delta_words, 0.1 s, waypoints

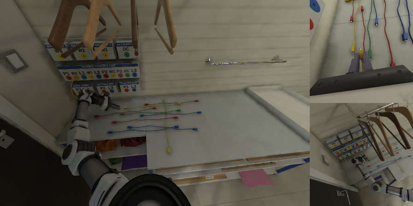R -280 548 561, 67 71 23, 31 2 -95, 12. Base. Camera 608, 0 67 74, 100 0 0

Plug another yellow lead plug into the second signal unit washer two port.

R left 27 up 85 near 11 tipaway 5 ccw 16 tipleft 2 close 4 B500500500
